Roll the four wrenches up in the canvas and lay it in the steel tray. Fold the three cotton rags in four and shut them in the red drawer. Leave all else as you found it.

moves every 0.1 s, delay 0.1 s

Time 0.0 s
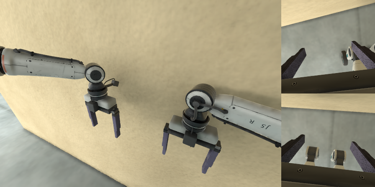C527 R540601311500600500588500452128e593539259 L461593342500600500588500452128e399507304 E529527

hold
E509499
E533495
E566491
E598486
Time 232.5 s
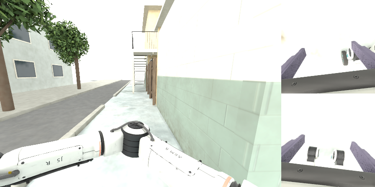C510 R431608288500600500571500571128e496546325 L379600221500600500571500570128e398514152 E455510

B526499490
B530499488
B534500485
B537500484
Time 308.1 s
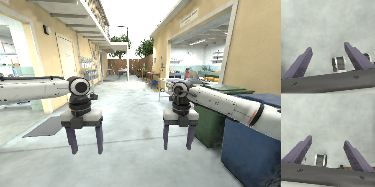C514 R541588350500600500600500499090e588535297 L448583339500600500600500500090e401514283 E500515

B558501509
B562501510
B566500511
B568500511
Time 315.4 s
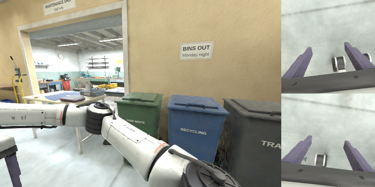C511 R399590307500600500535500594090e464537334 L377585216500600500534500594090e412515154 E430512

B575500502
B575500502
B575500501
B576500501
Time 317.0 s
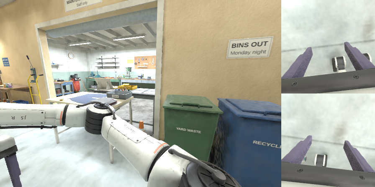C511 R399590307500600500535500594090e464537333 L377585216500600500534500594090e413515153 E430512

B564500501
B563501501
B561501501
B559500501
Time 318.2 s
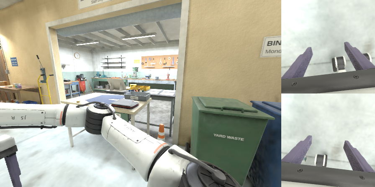C511 R399590307500600500535500594090e466537333 L377585216500600500534500594090e414515153 E430512

B535500501
B532500501
B528500500
B525500500
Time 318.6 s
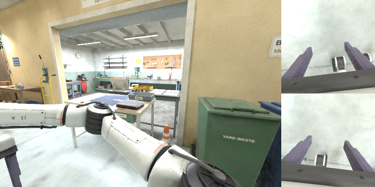C511 R399590307500600500535500594090e467537332 L377585216500600500534500594090e415515152 E430512

B522500500
B519500501
B516500501
B512500500
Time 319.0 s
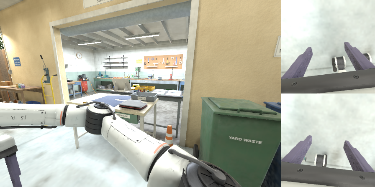C511 R399590307500600500535500594090e467537332 L377585216500600500534500594090e415515152 E430512

B509500500
B505500500
hold
B502500500
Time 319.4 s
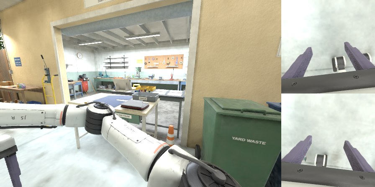C511 R399590307500600500535500594090e468537332 L377585216500600500534500594090e416515152 E430512

B505500500
B510500500
B514500500
B517500500
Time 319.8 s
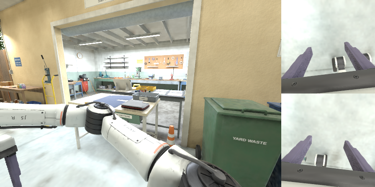C511 R399590307500600500535500594090e467537332 L377585216500600500534500594090e415515152 E430512

B521500500
B525500500
B528500500
B531500500
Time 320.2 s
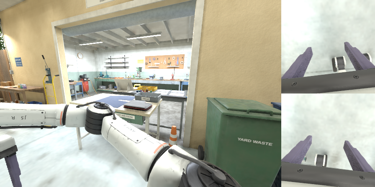C511 R399590307500600500535500594090e466537333 L377585216500600500534500594090e414515153 E430512

B535500500
B539500500
B542500500
B545500500
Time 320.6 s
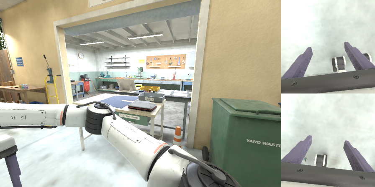C511 R399590307500600500535500594090e466537333 L377585216500600500534500594090e414515153 E430512

B548500500
B551500500
B553500500
B556500500
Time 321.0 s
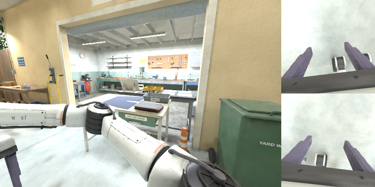C511 R399590307500600500535500594090e468537332 L377585216500600500534500594090e416515152 E430512

B559500500
B561500500
B563500500
B565500500
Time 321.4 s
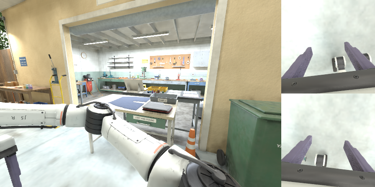C511 R399590307500600500535500594090e465537333 L377585216500600500534500594090e413515153 E430512

B567500500
B569500500
B571500500
B572500500
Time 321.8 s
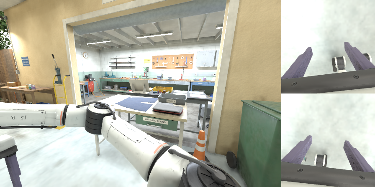C511 R399590307500600500535500594090e464537333 L377585216500600500534500594090e412515153 E430512

B572500500
B573500500
B574500500
B575500500
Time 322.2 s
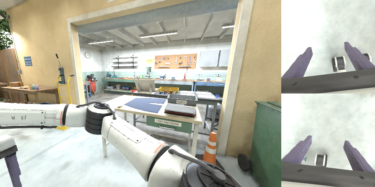C511 R399590307500600500535500594090e464537333 L377585216500600500534500594090e412515153 E430512

B576500500
B576500500
B575500500
B575500500
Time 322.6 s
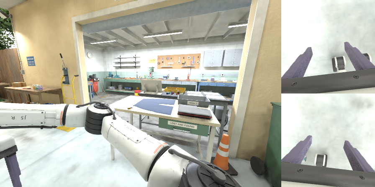C511 R399590307500600500535500594090e468537332 L377585216500600500534500594090e416515152 E430512

B575500500
B574500500
B573500500
B572500500
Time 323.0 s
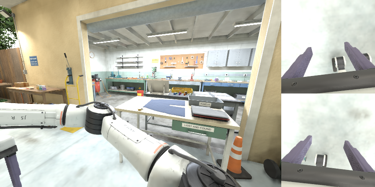C511 R399590307500600500535500594090e464537333 L377585216500600500534500594090e412515153 E430512

B571500500
B569500501
B568500501
B566500500
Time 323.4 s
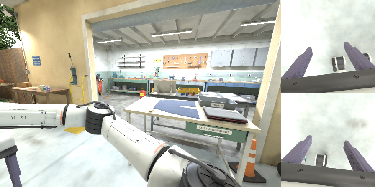C511 R399590307500600500535500594090e464537333 L377585216500600500534500594090e413515153 E430512

B564500499
B562500500
B560500500
B558500500
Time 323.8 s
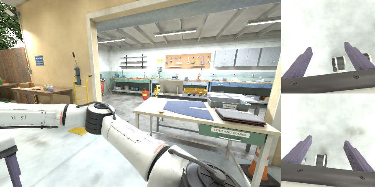C511 R399590307500600500535500594090e468537332 L377585216500600500534500594090e416515152 E430512

B555500500
B552500500
B549500500
B546500500
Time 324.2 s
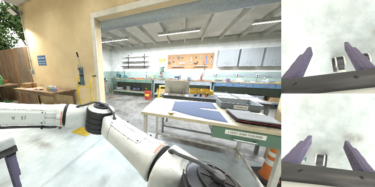C511 R399590307500600500535500594090e465537333 L377585216500600500534500594090e414515153 E430512

B543500500
B540500500
B537500500
B533500500
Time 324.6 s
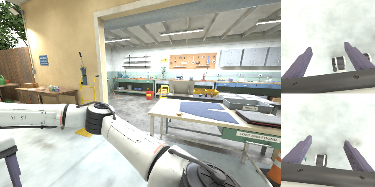C511 R399590307500600500535500594090e466537333 L377585216500600500534500594090e414515153 E430512

B529500500
B526500500
B523500500
B519500500
